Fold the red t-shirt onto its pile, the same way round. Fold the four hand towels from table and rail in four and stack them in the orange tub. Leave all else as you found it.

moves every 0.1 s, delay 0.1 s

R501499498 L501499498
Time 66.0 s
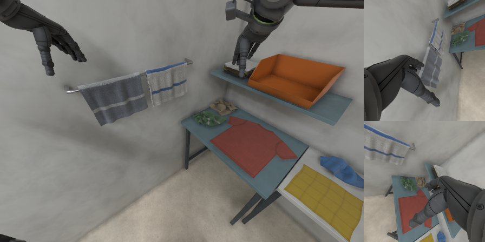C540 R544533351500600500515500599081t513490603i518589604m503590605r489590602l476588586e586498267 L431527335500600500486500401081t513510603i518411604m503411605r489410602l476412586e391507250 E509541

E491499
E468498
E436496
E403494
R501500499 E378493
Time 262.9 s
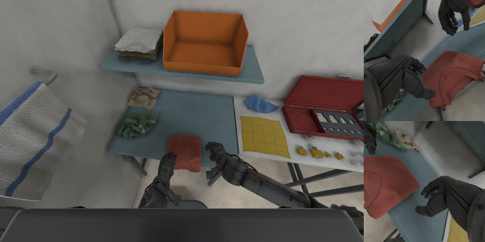C554 R536650309496598518477481596029t512518605i518560605m503560605r489561603l476563592e607606241 L492655298511587548480550415054t513494605i517427605m503427605r489427602l477425592e440616197 E500554

R506499499 Le479502508
R507498499501502500500 L500501494505498499500t500502500i500498500m500498500r500498500l500498499e478503509
R517497498502503500500 L501503488510496498500e486499501
R528495495503504500500 L505508479515494497500t500503500i500498500m500498500r500497500e489499500
R536494493503505500500 L510514474519494496500l500499500e488503508
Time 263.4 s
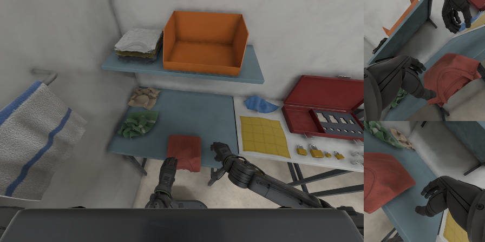C554 R542649309496598521480479596030t512518605i518560605m503560605r489561603l476563592e612602238 L493655293510582556484557420058t513496605i517425605m503425605r489425602l477424591e438614194 E500554

R539494493503505500500 L512519474522494496500t500502500i500498500m500498500r500498500
R539495494503505500500 L512525475523494496500l500499500
R536496495503505500500 L510526478521495496500t500502500i500498500m500498500l500499499
R531497495502504500500 L509524482518496497500t500501500
R522497496 L506518488513497497500
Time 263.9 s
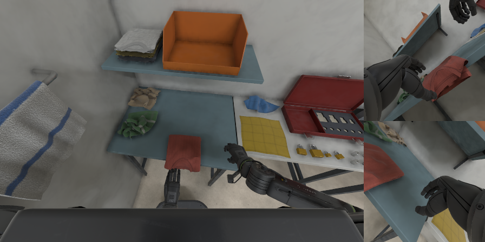C554 R556647307497597525487475596030t512518605i518560605m503560605r489561603l476563592e620589234 L497664284506563578494578438063t513498605i517423605m503423605r489423602l477423591e435617201 E500554

R512498497501501500500 L503511493
L501505497
hold
hold
hold
hold
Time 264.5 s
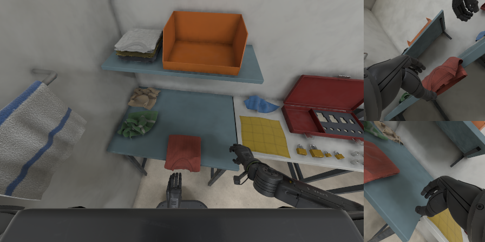C554 R561647306497597526489474596030t512518605i518560605m503560605r489561603l476563592e623583232 L498667282506556583496583444063t513498605i517423605m503423605r489423602l477424591e439620206 E500554

hold
hold
L498500500
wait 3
L500503502501501500500t500502500i500498500m500498500r500498500l499495498
L501506504502501500500t500503500i500497500m500497500r500496500l499494498
L502511508503501500500t500505500i500495500m500495500r500495500
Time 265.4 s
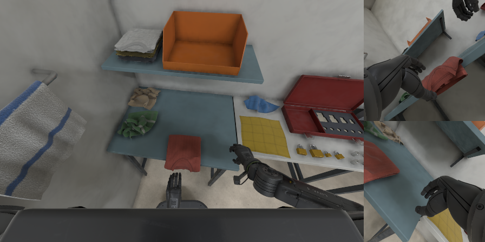C554 R561647306497597526489474596030t512518605i518560605m503560605r489561603l476563592e623584232 L498668283506555583496583445065t513499605i517422605m503422605r489422602l477423591e439620207 E500554

L502514511504501500500t500503500i500498500m500498500r501497500l500496498
L503515515504501500500t500506500i500495500m500494500r501494500l500495497
L503514516504501500500t500503500i500497500m500497500r500497500l500497498
L503512518504501500500t500506499i500493499m500493500r500493500l500494497
L503509519505501499500t500502499i500498499m500497500r500497500
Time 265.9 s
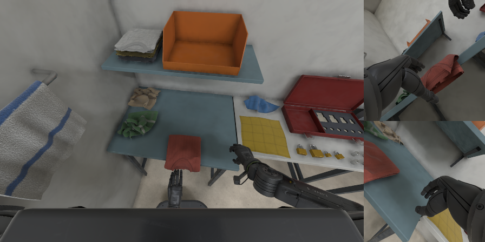C554 R561647306497597526489474596030t512518605i518560605m503560605r489561603l476563592e623584232 L499673288507550586495586450079t512506604i518415605m503415605r490415602l477419589e443623214 E500554

L504506521t500504499i500497499m500496500r500496500l499494497
L504503524504500499500
L505501527503500500500m500498500r500498500
L505500530503500500500i500499500
L505500531
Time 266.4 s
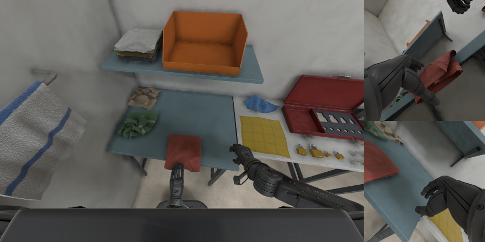C554 R561647306497597526489474596030t512518605i518560605m503560605r489561603l476563592e623584232 L501675297508545589496589455081t512510603i518411604m503411605r490410602l476412586e447626223 E500554

L505499530502500500500r500501500
L503500524502500500500e511502516
L502499517503500500500t500497501i500503501m500503500r500503500l500502501
L501498509503500499500i500502500m500501500r500506500l500504502
L500498503503500499500t500491502i500505501m500503500
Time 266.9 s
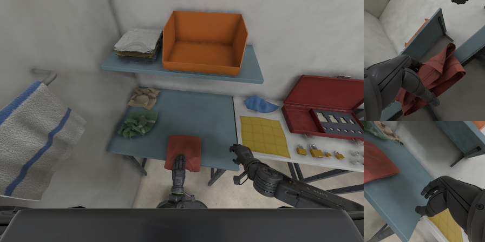C554 R561647306497597526489474596030t512518605i518560605m503560605r489561603l476563592e623584232 L503675307508542590496591458081t512509604i518412605m503412605r490412602l476413587e451627230 E500554

Lt500498500i500502500m500501500r500502500l500501501
Lt500492502i500506502m500504501r500505500l500504502
Lt500490502i500508502m500506501r500505500l501505502
Lt500492502i500506501m500504500r500505500
Lt500498501i500502500
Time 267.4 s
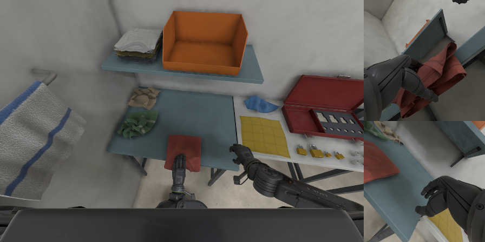C554 R561647306497597526489474596030t512518605i518560605m503560605r489561603l476563592e623584232 L503674308509540591496591460068t512499606i518420607m503417606r490420602l477420589e452627231 E500554

L499499499t500504499i500498499
Lt500505499m500499500
Lt500504499r500501500
Lt500503499i500499500l500500501
hold
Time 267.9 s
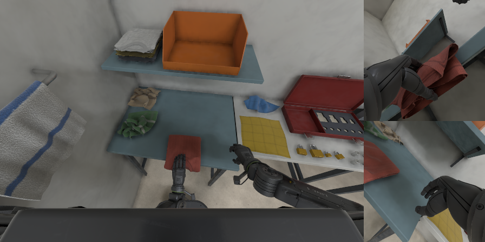C554 R561647306497597526489474596030t512518605i518560605m503560605r489561603l476563592e623584232 L503674308508540591496591460071t512501606i518419606m503417605r490421602l477421590e452627230 E500554

Li500499500r500501500
Lt500501500
hold
Lt500498501i500501500m500501500
L499498498502500500500t500492501i500504500m500502500
L499496497503500500500t501485501i500508501m500504500
L499494496503500500500t501483501i500508501m500504500
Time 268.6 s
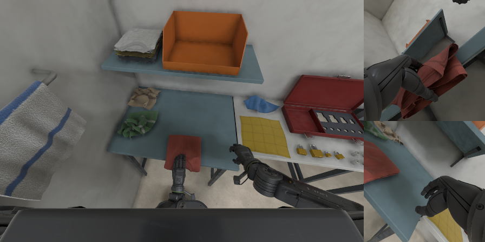C554 R561647306497597526489474596030t512518605i518560605m503560605r489561603l476563592e623584232 L503674307508540591496592460070t512501606i518420606m503418605r490422602l477421590e452627230 E500554

L499494496503500500500t501487500i500507501m500504500r500501500l500501501
L499493496504500500500t500491499i500505500m500504500r500502500l500502501
L499493496
L499493497503500499500t501491499i500503499r500503500l500502501
L499495498t501491498i500504499m500504499r500504500l500504501
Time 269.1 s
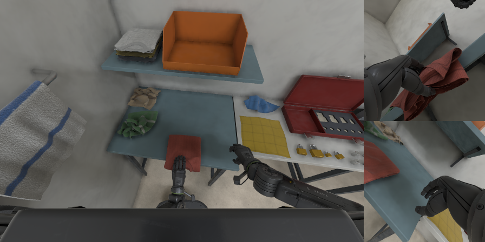C554 R561647306497597526489474596030t512518605i518560605m503560605r489561603l476563592e623583232 L503671306508536593496593465047t513486606i517430607m503424605r490424602l477423591e451627230 E500554

L499495498t501487496i500511498m500511499r500509500l500508501
L499496498501500500500t501486496i500512498m500513499r500513500l500512500
L498496498i500510498m500511499r500513500l500512500
L499496498t500493499i500507499m500508500r500511500l500510500
L499495498t500498500m500505500r500508500l500507500
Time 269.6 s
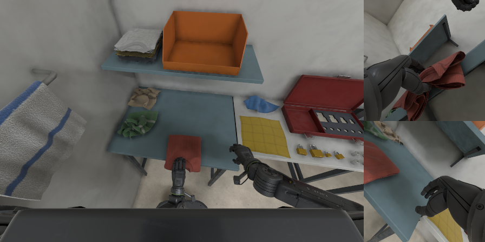C554 R561647306497597526489474596030t512518605i518560605m503560605r489561603l476563592e623584232 L503670305509534593496594466021t514472602i517442604m503436604r490437602l477436592e450626229 E500554

Lt500501500i500502500l500505500
L499497499t500502501m500503500r500505500l500505500
L499497499t499504501
Lt499504502i500499501
Lr500502500
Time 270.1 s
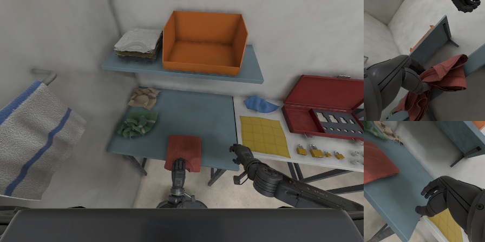C554 R561647306497597526489474596030t512518605i518560605m503560605r489561603l476563592e623584232 L503668305509534594496594466017t513474603i517446604m503443604r490447603l477445592e449626228 E500554

Lt500502501m500500501l500501500
Li500501500r500502500l500502500
Lm500501500
Lm500501500
Lr500501500l500501500
hold
Lt500497499i500502500m500501500
L499500499t501489497i500506499m500503499
L499501499t502482494i500510497m500506498
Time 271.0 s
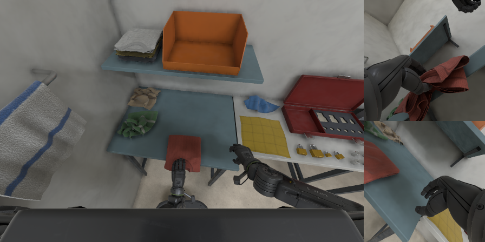C554 R561647306497597526489474596030t512518605i518560605m503560605r489561603l476563592e623584232 L503668305509534594496594466015t513474604i517447605m503445605r490449603l477448592e449626227 E500554

Lt502480493i500511497m500506498r500501500l500501500
Lm500505499r500502500l500502500
Lt501487494i499509497m500504499
L499500500t502486494i499511496m500504499r500503500l500502500
L499501500m500504499l500502500
Lt502486494
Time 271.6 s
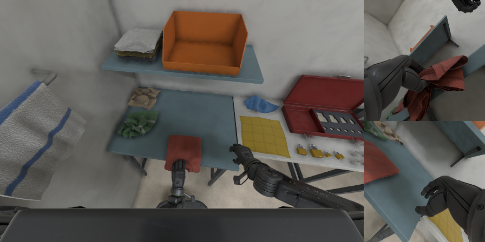C554 R561647306497597526489474596030t512518605i518560605m503560605r489561603l476563592e623584232 L503669305509534594496594466003t513465602i517450604m503450604r490452603l477450592e449626228 E500554

L500501499t502485494i499512496m501505499r500502499l500502500
L500501499
Lt502485493r500502500l500502500
L499501500t502484493i500513496m500505498r500502500
hold
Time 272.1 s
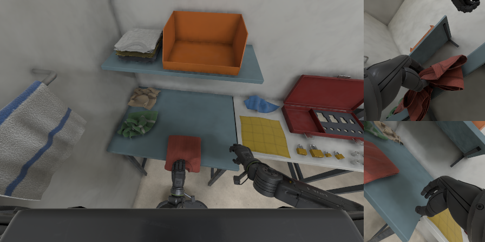C554 R561647306497597526489474596030t512518605i518560605m503560605r489561603l476563592e623584232 L503669304509534594496594466002t513465602i517450605m504451605r490454602l477453592e449626228 E500554

L499500500l500501500
Lt502483492i499514495m500506498r500502500l500501500
hold
Lt502482492l500501500
hold
Li501514495m501506498r500502499l500501500
hold
Lt502481491i500515494l500501500
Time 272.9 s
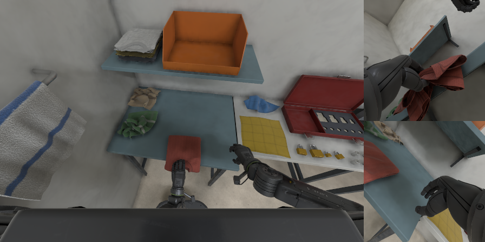C554 R561647306497597526489474596030t512518605i518560605m503560605r489561603l476563592e623584232 L503669305509534594496594466002t513466603i517451606m503452605r490456603l477455592e449626228 E500554

Lt502481491
Lm500507497
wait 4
L499494501498500500500
L500487502496500500500l500501500
L500477504493500500500
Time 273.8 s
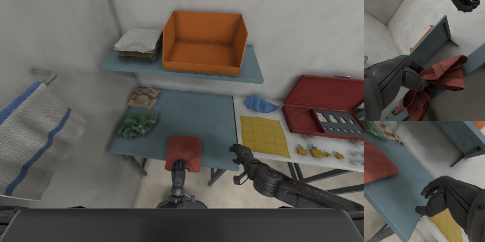C554 R561647306497597526489474596030t512518605i518560605m503560605r489561603l476563592e623584232 L503668305508536593496593464002t513466603i518451606m504452605r489457602l476456592e448626227 E500554

L500469505490500500500r500501500
L500463507489500501500t502480491e488494472
L500461509489500501500
L500461511490500501500
L500462513491500500500
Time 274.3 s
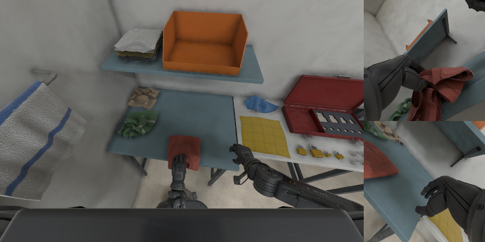C554 R561647306497597526489474596030t512518605i518560605m503560605r489561603l476563592e623584232 L503655308508550587495587451002t513466603i518451606m504452605r489458602l476457592e444624217 E500554

L500462514492500500500e506496484
L500463515492500501500e507497489
L500463515492500501500e509498492
L500463515492500501500e511498495
L500462514493500500500e512499498
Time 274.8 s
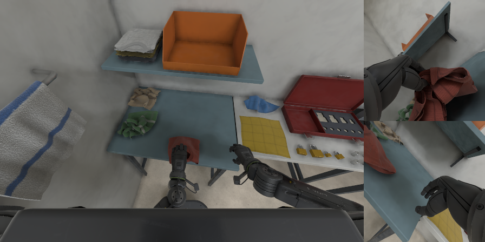C554 R561647306497597526489474596030t512518605i518560605m503560605r489561603l476563592e623584232 L504642313507559580495581441002t513466603i518451606m504452605r489458602l476457592e446623212 E500554

L499462514494500500500e510501502
L499462513495500500500e507503508
L499462514496500500500e503505515
L499463514496500501500e499506523
L499465513495500501500e496507529
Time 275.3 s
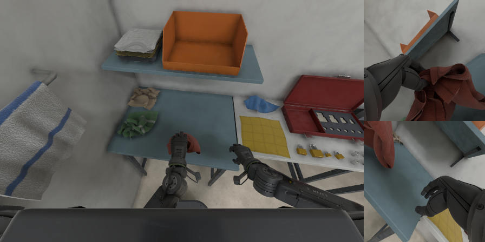C554 R561647306497597526489474596030t512518605i518560605m503560605r489561603l476563592e623584232 L504628319507565575495576435002t513466603i518451606m504453605r489458602l476457592e449623214 E500554

L499469511e495507529
L499475508496501500500e495505525
L499484505e497503517
hold
hold
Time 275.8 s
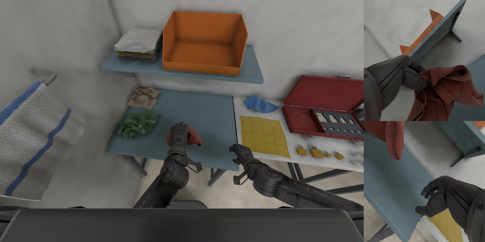C554 R561647306497597526489474596030t512518605i518560605m503560605r489561603l476563592e623584232 L504618323507569572494572431002t513466603i518451606m504453605r489458602l476457592e448626224 E500554

hold
hold
hold
hold
hold
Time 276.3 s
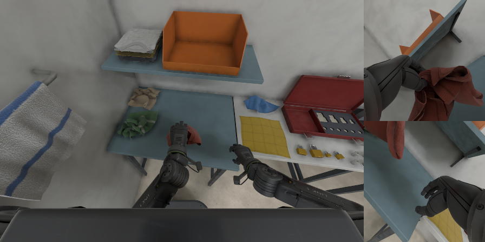C554 R561647306497597526489474596030t512518605i518560605m503560605r489561603l476563592e623584232 L504617323507569572494572431002t513466603i518451606m504453605r489458602l476457592e448626224 E500554

hold
hold
hold
hold
hold
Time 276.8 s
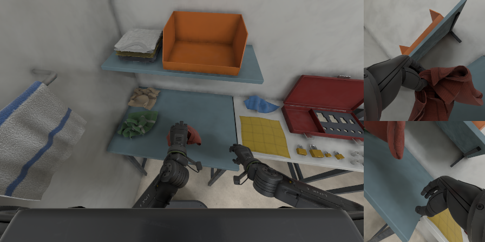C554 R561647306497597526489474596030t512518605i518560605m503560605r489561603l476563592e623584232 L504617323507569572494572431002t513466603i518451606m504453605r489458602l476457592e448626224 E500554

hold
hold
hold
hold
hold
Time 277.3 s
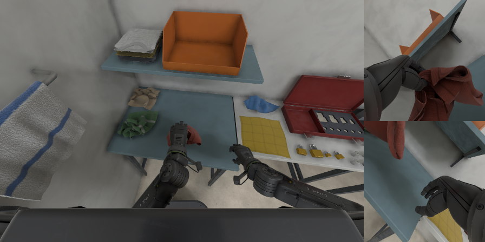C554 R561647306497597526489474596030t512518605i518560605m503560605r489561603l476563592e623584232 L504617323507569572494572431002t513466603i518451606m504453605r489458602l476457592e448626224 E500554

hold
hold
hold
hold
hold
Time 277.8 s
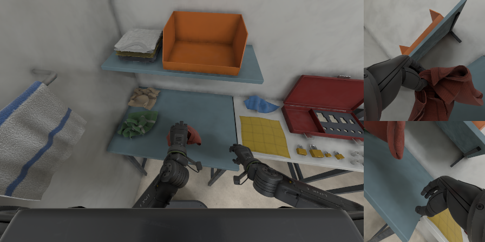C554 R561647306497597526489474596030t512518605i518560605m503560605r489561603l476563592e623584232 L504617323507569572494572431002t513466603i518451606m504453605r489458602l476457592e448626224 E500554

hold
hold
R499497500 L499497499
R499491500e501491501 L499491499e500492500
R499482500e500482501 L499482499e500483500
R499474499e501474501 L499474499e500475500
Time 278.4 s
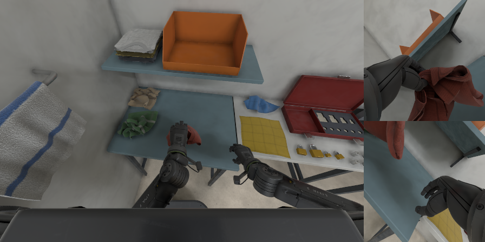C554 R561647306497597526489474596030t512518605i518560605m503560605r489561603l476563592e623582232 L504617323507569572494572431002t513466603i518451606m504453605r489458602l476457592e448625224 E500554

R499467499e502469501 L499467499e501472501
R499466499e502468501 L499466499e501472501
R499467499e501469501 L499468499e501472501
R499470499e501471500 L499470499e501472500
R499471499e500472500 L499471499e500472500
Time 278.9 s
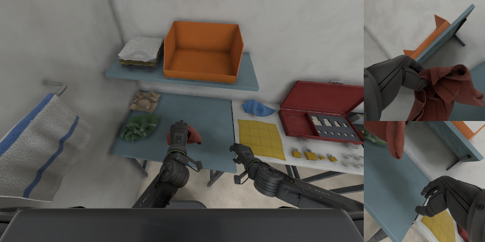C554 R561645306497597526489474596030t512518605i518560605m503560605r489561603l476563592e624581233 L504616323507569572494572431002t513466603i518451606m504453605r489458602l476457592e448625225 E500554

R499472499e500472500 L499472499e500472500
R499472499e500472500 L499472499e500472500
R499472499e500472500 L499472499e500472500
R499472500e500472500 L499472499e500472500
R499472500e500473500 L499472499e500472499
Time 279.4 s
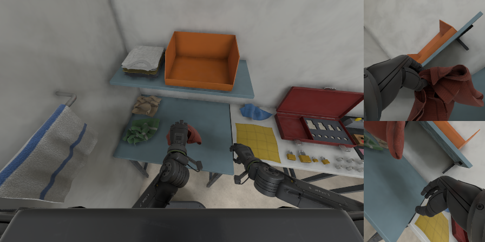C554 R561645306497597526489474596030t512518605i518560605m503560605r489561603l476563592e624581233 L504616323507569572494572431002t513466603i518451606m504453605r489458602l476457592e448625225 E500554

R499476499e499475499 L498476499e499472499
R499482499e498480498 L498482499e499476498
hold
hold
hold
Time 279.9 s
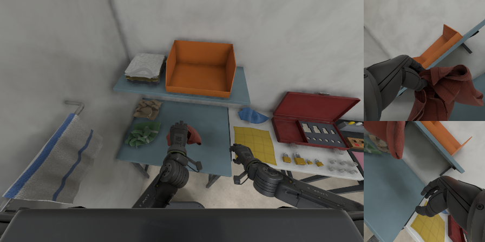C554 R561647306497597526489474596030t512518605i518560605m503560605r489561603l476563592e623583232 L504617323507569572494572431002t513466603i518451606m504453605r489458602l476457592e448626224 E500554

hold
hold
L499499499
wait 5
L500498500
L501496501500502500500
L505492503500504500500e494502516
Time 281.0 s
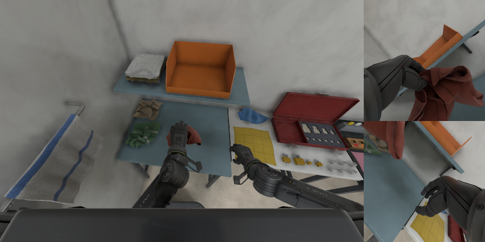C554 R561647306497597526489474596030t512518605i518560605m503560605r489561603l476563592e623583232 L504617323507569572494572431002t513466603i518451606m504453605r489458602l476457592e448626224 E500554

L508487506501506500500e488502526
L512482509501509500500e484502538
L515478511502512499500e479500548
L516476512502514499500e473496558
L517474513503517499500e467490567
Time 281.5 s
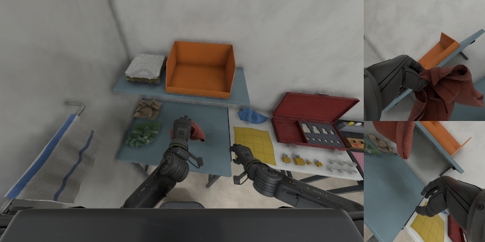C554 R561647306497597526489474596030t512518605i518560605m503560605r489561603l476563592e623583232 L509610327516568571486573433002t513466603i518451606m504453605r489458602l476457592e441626239 E500554

L515473515503518499500e461481574
L511473517503519499500e456470579
L505473520503519499500e450458580
L496474525503518499500e445445577
L484473532503516498500e440431570
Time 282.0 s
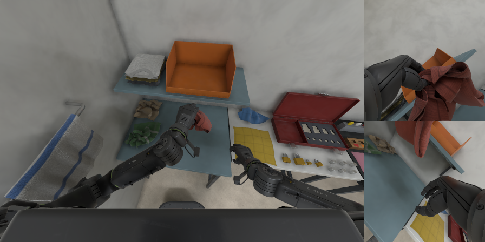C554 R561647306497597526489474596030t512518605i518560605m503560605r489561603l476563592e623583232 L515601333533565569472576442002t514466603i518451606m504453605r489458602l476457592e428619263 E500554

L468470540504512498500e436419558
L450463549504506497500e435410543
L432454555504499497500e437405526
L499499499500500500500
R499499499 L498499500
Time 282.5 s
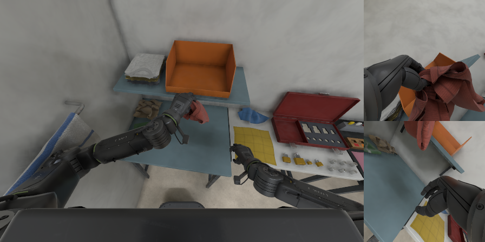C554 R561647306497597526489474596030t512518605i518560605m503560605r489561603l476563592e623583232 L512595340541563566467578446001t514466603i518451606m504453605r489458602l476457592e414603280 E500554

hold
hold
L498499501
L498499499500500500500
hold
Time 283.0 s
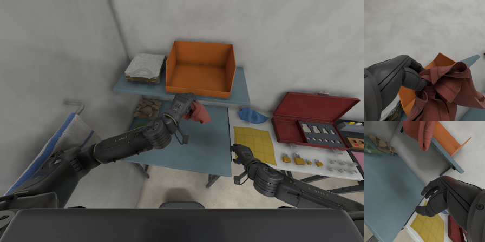C554 R561647306497597526489474596030t512518605i518560605m503560605r489561603l476563592e623583232 L512595340541563566467578446001t514466603i518451606m504453605r489458602l476457592e414603280 E500554

hold
L499499499
Le503505496
Le504508494
L499500499
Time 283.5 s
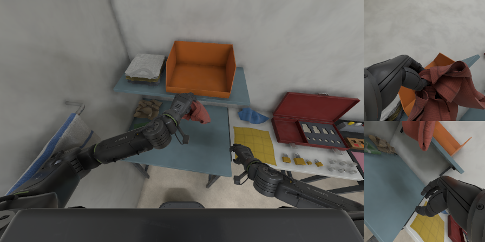C554 R561647306497597526489474596030t512518605i518560605m503560605r489561603l476563592e623583232 L512596339541563566467578446001t514466603i518451606m504453605r489458602l476457592e415604279 E500554

hold
hold
hold
hold
L499499499
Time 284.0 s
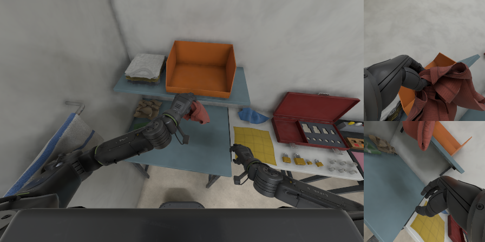C554 R561647306497597526489474596030t512518605i518560605m503560605r489561603l476563592e623583232 L512596339541563566467578446001t514466603i518451606m504453605r489458602l476457592e415605278 E500554

hold
hold
hold
R499499499
B502499501
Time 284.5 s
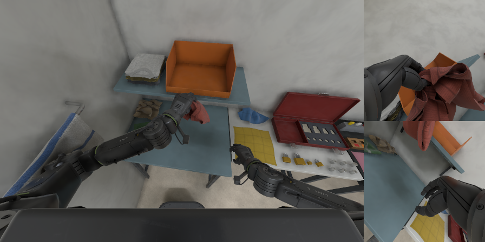C554 R561647306497597526489474596030t512518605i518560605m503560605r489561603l476563592e623583232 L512596340541563566467578446001t514466603i518451606m504453605r489458602l476457592e415605278 E500554

B510492506
B522481514
B533472521
B538468524
B538468524
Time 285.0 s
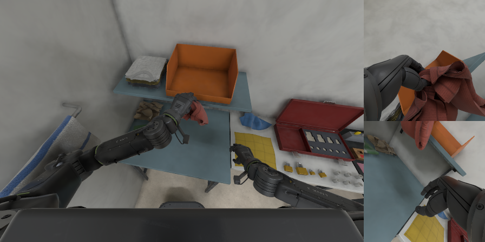C554 R562646307497596526489474596030t512518605i518560605m503560605r489561603l476563592e623583231 L513595340542563566468578446001t514466603i518451606m504453605r489458602l476457592e416605279 E500554

B532473521
B522482514
hold
hold
hold
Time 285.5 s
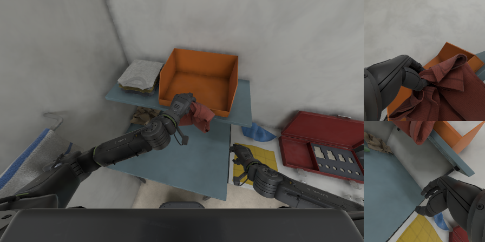C554 R560647304497597526489474596030t512518605i518560605m503560605r489561603l476563592e623583230 L511595338541563566467578446002t514466603i518451606m504453605r489458602l476457592e414604276 E500554

hold
hold
hold
L501500501
hold
